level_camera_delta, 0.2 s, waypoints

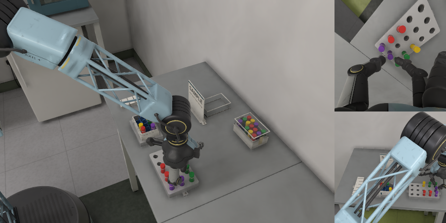R 2 819 575, 3 100 5, 38 -5 92, 23, tips 0 -24 176, 30 123 159, 0 22 178, -30 124 157. Base. Camera 910, -4 68 73, 100 5 0

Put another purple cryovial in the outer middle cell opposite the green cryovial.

R501511501501501500501t500499500i500502498m500501500r500499501 B500500500
